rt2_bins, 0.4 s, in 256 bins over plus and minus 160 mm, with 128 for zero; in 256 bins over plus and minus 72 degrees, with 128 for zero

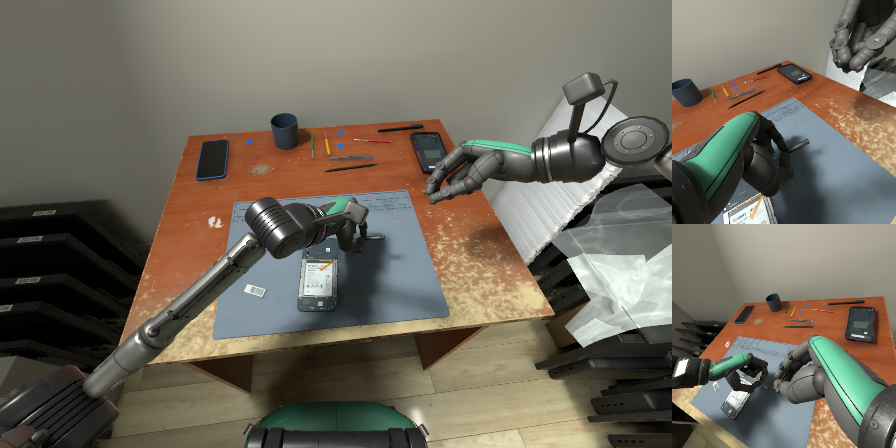R 455 -154 935, -27 73 -62, 96 21 -17, 0, tips 15 37 124, 20 50 123, 4 49 122, -9 33 67, -19 34 62. L 445 -52 816, -7 -51 -86, -98 18 -3, 0, tips 18 -36 106, 19 -53 108, 7 -44 67, -10 -42 60, -21 -40 55. Base. Head 0 44. Camera 148 0 1258, 60 0 -80, 0 -100 0

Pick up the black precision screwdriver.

0 128 128 128 128 128 128 255 128 128 128 128 128 128 128 128 128 128 128 128 128 128 128 134 132 137 103 133 139 255 128 128 128 128 128 128 128 128 128 128 128 128 128 128 128 128 128 128 128 128
